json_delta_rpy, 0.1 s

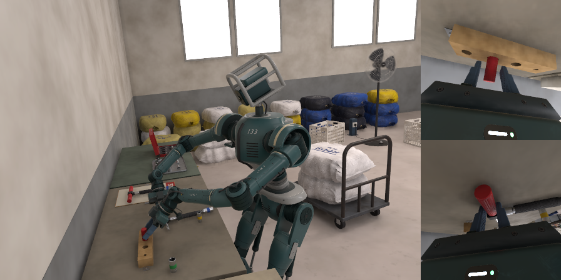R 467 -242 18, 13 59 -79, -98 21 -1, 23. L 615 -65 62, 68 -20 -70, 28 96 0, 42. Base. Camera 920 1096 747, -48 -84 -25, -86 51 -9

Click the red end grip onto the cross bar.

{"right": {"grip": 0.00}, "left": {"position": {"x": 0.7, "y": -0.6, "z": -0.1}}}
